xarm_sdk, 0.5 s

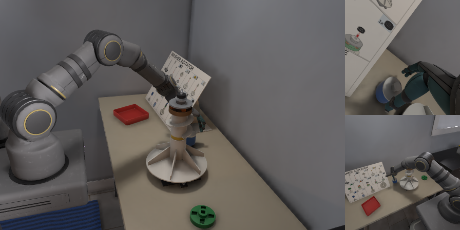R 592 218 84, 0 0 -100, 97 -26 0, 78, tips 13 -6 104, 18 85 106, 3 84 106. Base. Camera 193 -678 657, 30 83 -47, 95 -31 5
arm.set_servo_cartesian([591.8, 218.1, 83.9, 179.8, -0.2, 75.1])
arm.set_gripper_position(825)
arm.move_thumb(12.5, -6.3, 104.4)
arm.move_index(17.9, 84.8, 105.6)
arm.move_middle(3.3, 84.4, 105.7)
base.move(0.0, 0.0, 0.0)

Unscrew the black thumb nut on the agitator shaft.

arm.set_servo_cartesian([573.8, 192.6, 185.3, 179.7, -0.2, 58.3])
arm.set_gripper_position(543)
arm.move_thumb(12.7, 8.5, 104.7)
arm.move_index(17.8, 71.2, 105.9)
arm.move_middle(3.3, 70.9, 105.7)
base.move(-0.2, 0.1, 0.0)
